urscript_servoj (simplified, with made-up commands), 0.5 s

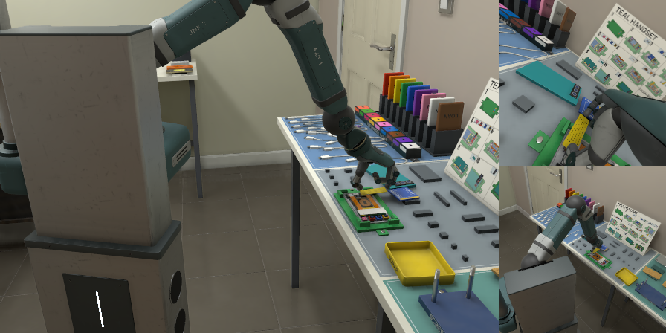R joints 63 52 104 -13 13, 348 -511 29, 12 5 -99, 30 -96 -1, 38, tips 16 10 115, 15 83 115, 6 44 74. Torso joints 678. Base. Camera -832 -452 573, 90 20 -38, 21 -98 -3
servoj([1.0956, 0.9011, 1.8191, -0.2284, 0.2193])
rq_move(154)
set_thumb([0.016, 0.010, 0.115])
set_index([0.015, 0.083, 0.115])
set_middle([0.006, 0.044, 0.074])
set_torso([0.678])
set_base([0.000, 0.000, 0.0000])

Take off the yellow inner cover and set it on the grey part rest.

servoj([1.0953, 0.9152, 1.8138, -0.2380, 0.2198])
set_thumb([0.015, 0.010, 0.115])
set_base([0.000, 0.000, -0.0005])
